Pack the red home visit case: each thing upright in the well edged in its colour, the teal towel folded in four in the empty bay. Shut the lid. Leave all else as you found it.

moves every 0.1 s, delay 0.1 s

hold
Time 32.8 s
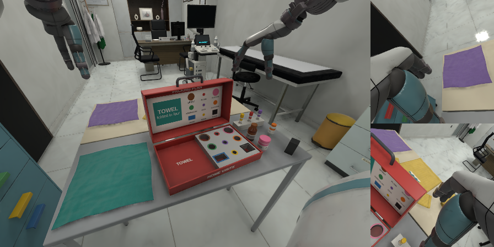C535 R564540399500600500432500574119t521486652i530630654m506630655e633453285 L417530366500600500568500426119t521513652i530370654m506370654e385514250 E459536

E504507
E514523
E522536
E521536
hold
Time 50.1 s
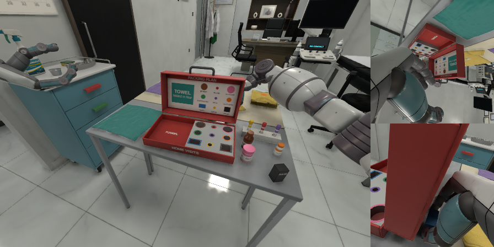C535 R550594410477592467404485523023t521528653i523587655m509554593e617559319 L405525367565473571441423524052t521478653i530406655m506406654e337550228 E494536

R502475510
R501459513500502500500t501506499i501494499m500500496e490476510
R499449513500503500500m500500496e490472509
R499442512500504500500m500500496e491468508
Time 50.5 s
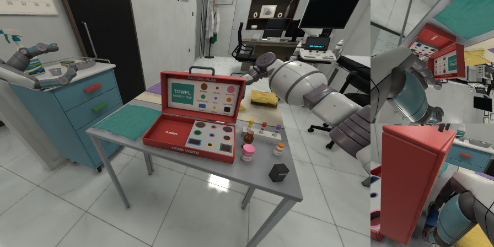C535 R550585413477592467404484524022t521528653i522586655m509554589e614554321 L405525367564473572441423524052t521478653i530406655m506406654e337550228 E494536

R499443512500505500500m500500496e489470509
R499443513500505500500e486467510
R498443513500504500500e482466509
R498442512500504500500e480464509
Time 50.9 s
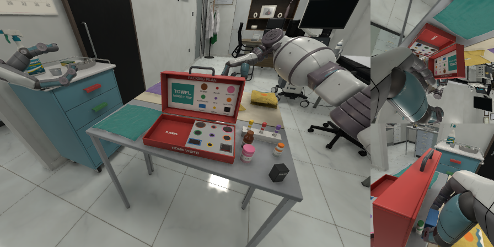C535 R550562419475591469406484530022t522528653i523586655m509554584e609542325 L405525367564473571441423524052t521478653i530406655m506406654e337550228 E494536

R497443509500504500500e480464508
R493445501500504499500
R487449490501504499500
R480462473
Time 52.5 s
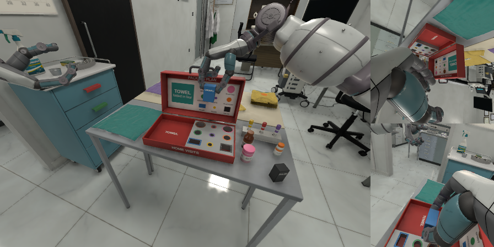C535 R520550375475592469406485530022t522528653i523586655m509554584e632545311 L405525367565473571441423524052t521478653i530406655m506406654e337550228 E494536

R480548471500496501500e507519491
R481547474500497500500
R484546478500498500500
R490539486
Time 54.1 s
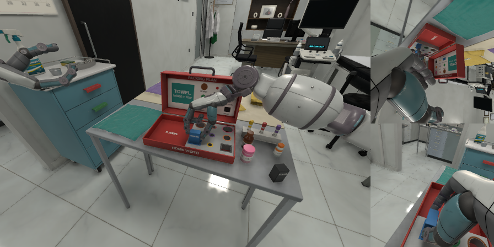C535 R509588359478592467404486525022t522528653i523586655m509554584e636560305 L405525367564473571441423524052t521478653i530406655m506406654e337550228 E494536

R500511500
R500505500
hold
hold
Rt500503500i500498500
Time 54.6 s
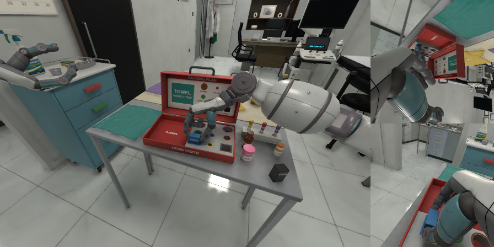C535 R509592359478592467404486525022t522528653i523586655m509554584e636563305 L405525367565473571441423524052t521478653i530406655m506406654e337550228 E494536

R500501500t500501500i500499500
Rt500499500i500501500
hold
Rt500499500i500501500
R501499501t500498500i500501500
R503488505t500495500i499505500
R506474509i499504500
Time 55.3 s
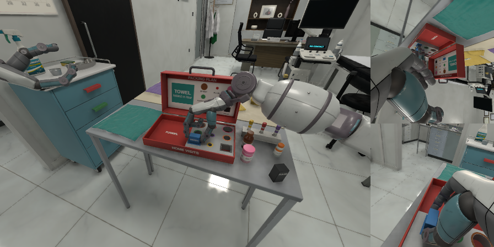C535 R509592359478592467404486525024t521527653i523588655m509554584e636563305 L405525367565473571441423524052t521478653i530406655m506406654e337550228 E494536

R510460514t500498500m500500503e497483507
R512452517m500500506e497479508
R514447520m500500507e495477509
R514447520499501500500m500500505e493478510
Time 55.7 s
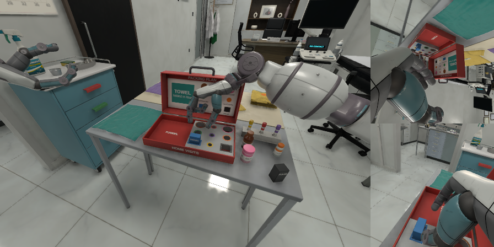C535 R513578364477592467404485525030t521523653i522592655m509554587e635557307 L405525367564473571441423524052t521478653i530406655m506406654e337550228 E494536

R515446521e492477510
R515447521m500500502e491476511
R515447521500500501500e489476512
R514448523e487476512
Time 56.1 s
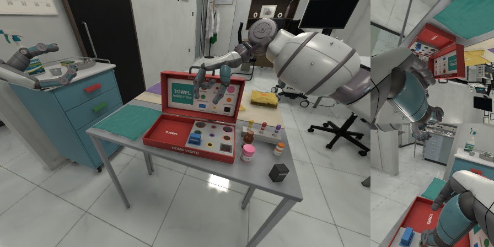C535 R519554373477591466405485526030t521523653i522592655m509554592e632548311 L405525367564473572441423524052t521478653i530406655m506406654e337550228 E494536

R515452529499501501500
R516459537499502500500
R516472545499503500500
R516482552500504500500e470481519
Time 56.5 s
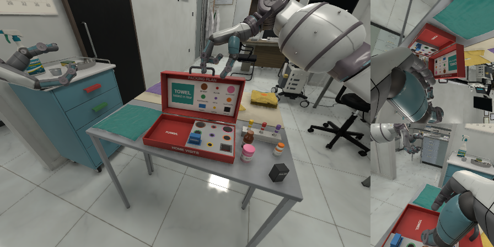C535 R525535386475591466405484528030t521523653i522592655m509554593e625539317 L405525367564473572441423524052t521478653i530406655m506406654e337550228 E494536

R515493556500504500500e467483518
R514500558500505500500e462483520
R514509557500504500500e457486520
R514516554500504500500e454486520
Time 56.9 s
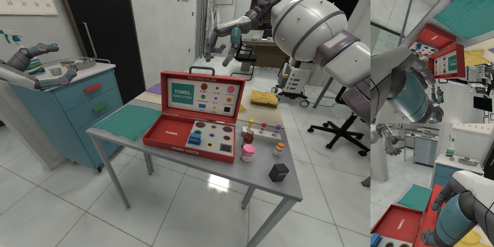C535 R530532409472590466407483534030t521523653i522592655m509554593e611532324 L405525367564473572441423524052t521478653i530406655m506406654e337550228 E494536

R513532542
R511547528501500499500
R509558511501498499500
R507561501500497499500
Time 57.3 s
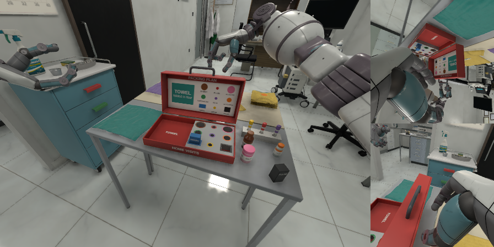C535 R535545424471589466408483535030t521523653i522592655m509554593e595531331 L405525367564473572441423524052t521478653i530406655m506406654e337550228 E494536

R506561494500497500500e517533494
R505559492500497500500
R505558492500497500500
R503555492500497500500
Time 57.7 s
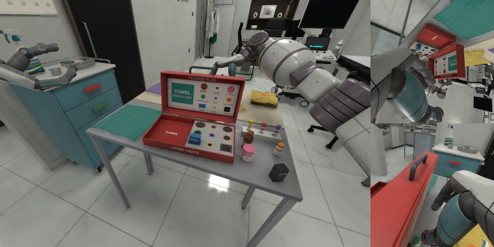C535 R537569421472589465406483531030t521523653i522592655m509554593e600543329 L405525367565473571441423524052t521478653i530406655m506406654e337550228 E494536

R500546492500498501500
R497533492
R497517494500499500500
Re502500499
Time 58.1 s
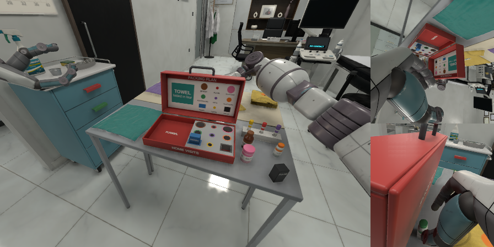C535 R537586418472589464406482528030t521523653i522592655m509554593e603555326 L405525367565473571441423524052t521478653i530406655m506406654e337550228 E494536

hold
hold
hold
R499504498t500504500i501495500
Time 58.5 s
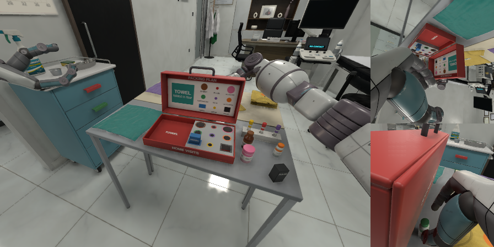C535 R537587418473589464406483528030t521523653i522592655m509554593e603555326 L405525367565473571441423524052t521478653i530406655m506406654e337550228 E494536

R498508497t500505500i501494500
R497512496t500505500i501494500
R497512496t500505500i500494500
R496513495t500504500i500494500
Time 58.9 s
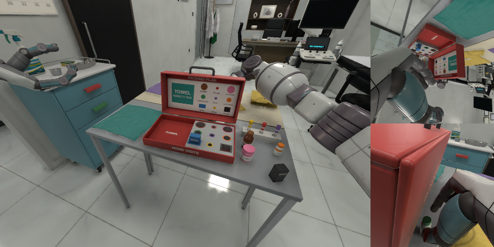C535 R536590417473589464406483528022t521528653i523586655m509554593e604557326 L405525367565473571441423524052t521478653i530406655m506406654e337550228 E494536

R497512495t500504500i501494500
R497510496t500504500i501494500
R498508497t500505500i501494500
R498506498t500505500i501494500
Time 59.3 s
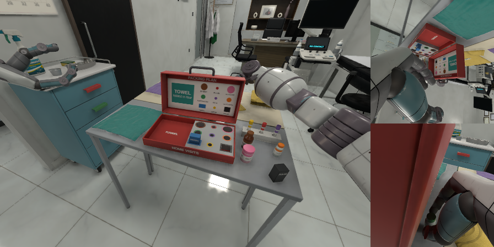C535 R535594415473589464406483528014t522532653i524579655m509554593e606560324 L405525367565473571441423524052t521478653i530406655m506406654e337550228 E494536

Rt500505500i501494500
R500500500t500501500i500498500
Rt500504499i500495499m500500499
Rt500508498i501492497m500500496
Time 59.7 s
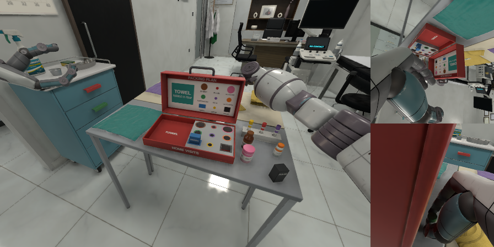C535 R534595414473589464406483528010t522535654i524576656m509554593e606561324 L405525367565473571441423524052t521478653i530406655m506406654e337550228 E494536

R501498501t501511497i502489496
R502488505m500500496
R503475509500501500500t501512497i501489497m500500496e493483507
R502460510500502500500m500500496e495476507
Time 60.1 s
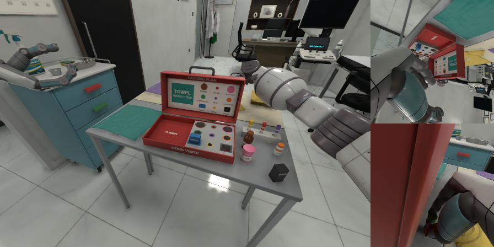C535 R535592416473589464406482528008t521536653i524575655m509554588e606560324 L405525367565473571441423524052t521478653i530406655m506406654e337550228 E494536

R502450509500504500500m500500496e498473506
R502444508500505500500e500473503
R503442507500505500500m500500496e499471503
R503443507500504500500e496471503
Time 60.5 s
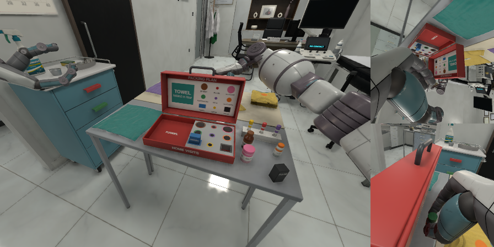C535 R536572419471589465407483533008t521536653i524575655m509554584e604550327 L405525367565473571441423524052t521478653i530406655m506406654e337550228 E494536

R503443507500504500500m500500496e494469504
R503443508500505500500e492469504
R503442507500505500500t502512497m500501498e491468502
R503443506500505500500e489466503
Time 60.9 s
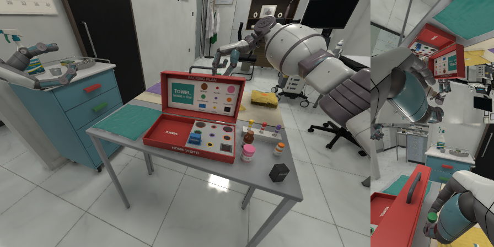C535 R537549422469589467410483539008t521536653i524575655m509554580e602537328 L405525367564473571441423524052t521478653i530406655m506406654e337550228 E494536

R502445502500505500500
R501452488501506500500
R499462471501507500500
R499482457500507500500e558511473
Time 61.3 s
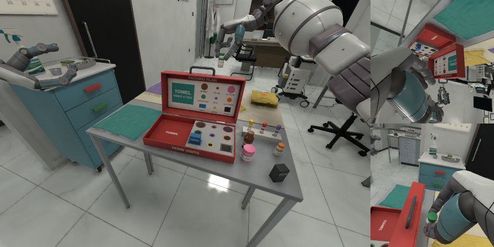C535 R537529421467589470413483546008t521537653i524575655m509555579e602526328 L405525367564473572441423524052t521478653i530406655m506406654e337550228 E494536

R497500449500505500500e559520468
R494515446500504501500e556524467
R491522446499504501500e550524466
R488528450499503501500e542521468
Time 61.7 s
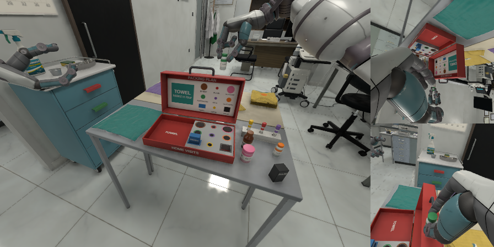C535 R536529401465590474416483552008t521537653i524575655m509555579e624532317 L405525367565473571441423524052t521478653i530406655m506406654e337550228 E494536

R485534455499503501500e534522471
R481541464e524521478
R478546472e517521483
R476550479e510521489
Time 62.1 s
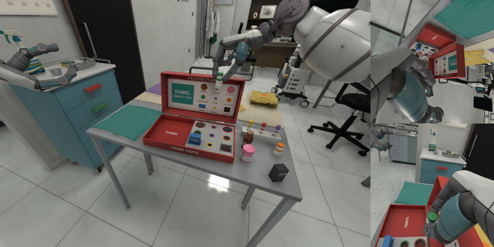C535 R530543385464590475419483556008t521537653i524575655m509555579e638541306 L405525367565473571441423524052t521478653i530406655m506406654e337550228 E494536

R475551483e505522493
R476551485e503520495
R476551486e502518496
R478550487
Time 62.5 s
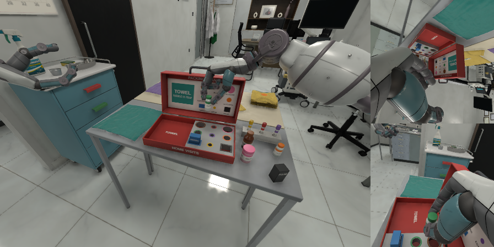C535 R521563377464589474418483555008t521537653i524575655m509555579e641548303 L405525367565473571441423524052t521478653i530406655m506406654e337550228 E494536

R481547489
R488541493
R495532497
R499518499
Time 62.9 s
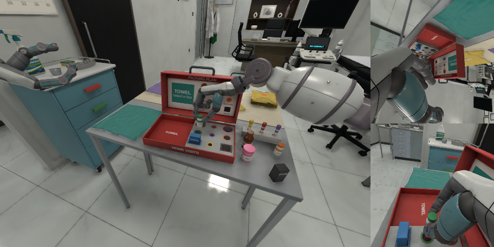C535 R514581373463589474418483555008t521537653i524575655m509555579e641556302 L405525367565473571441423524052t521478653i530406655m506406654e337550228 E494536

hold
R500500500
hold
hold
R498503500499500500500
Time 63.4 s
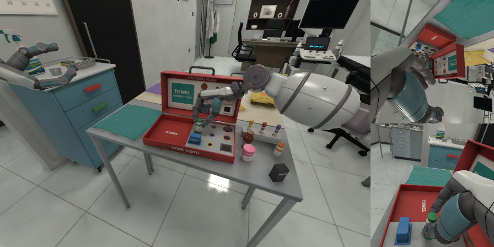C535 R514584373463589474419483555008t521537653i524575655m509555579e641558301 L405525367565473571441423524052t521478653i530406655m506406654e337550228 E494536

R497507500498500501500
R497512500498500501500e498503501
R499515500e500503499
R500517500
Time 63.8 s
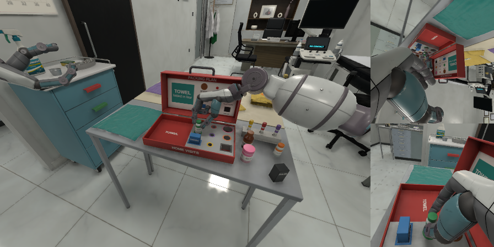C535 R513586373463588472419483556008t521537653i524575655m509555579e640559301 L405525367564473571441423524052t521478653i530406655m506406654e337550228 E494536

R501518500
R500512500
hold
hold
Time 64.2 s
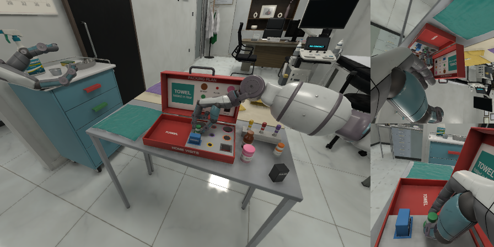C535 R513592373462588472419483556008t521537653i524575655m509555579e640561301 L405525367565473571441423524052t521478653i530406655m506406654e337550228 E494536

hold
R500501500t501506499i501494499
Rt501500500i500499500
Rt500499500i500501500
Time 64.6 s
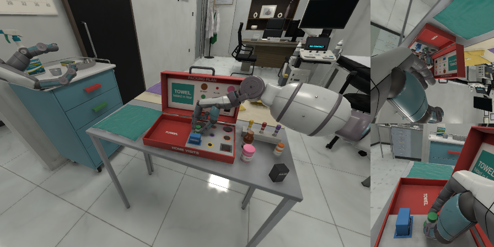C535 R513593373462588472419483556008t521537653i524575655m509555579e640561301 L405525367565473571441423524052t521478653i530406655m506406654e337550228 E494536

Rt500499500
Rt500499500i500501500
R501499501i500501500
R504492503t500495500i499505500m500500501
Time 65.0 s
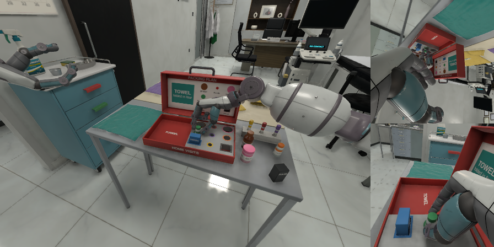C535 R513593373462588472419483556011t521535653i524576655m509555579e640561301 L405525367565473571441423524052t521478653i530406655m506406654e337550228 E494536

R508483505t500494500i498510499m500498504
R513475504501499499500t500496500i499507499m500499509
R517474501502498498500t500499500m500501506
R519482498503498497500t500502500m500500507e509486494
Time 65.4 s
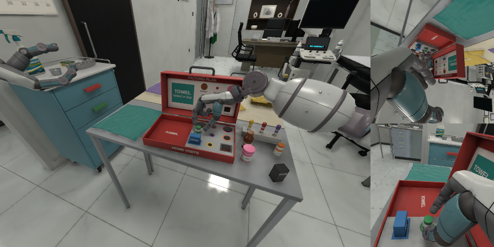C535 R516588374463589472418483555019t521529653i523584655m509554583e641560301 L405525367565473571441423524052t521478653i530406655m506406654e337550228 E494536

R518493496503498496500m500500506
R511500496502498497500m500499505
R505500499
R500500500m500500502
